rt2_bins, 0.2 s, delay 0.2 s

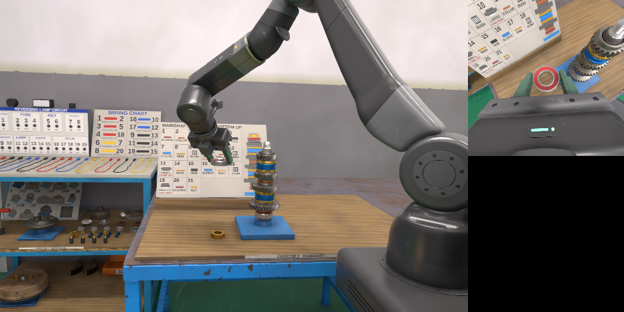R 541 348 233, 63 -35 -70, -48 -87 0, 54. Base. Camera -460 409 403, 98 -10 -16, -10 -99 3

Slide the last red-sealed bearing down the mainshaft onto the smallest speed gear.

0 128 100 152 128 128 128 156 128 128 128
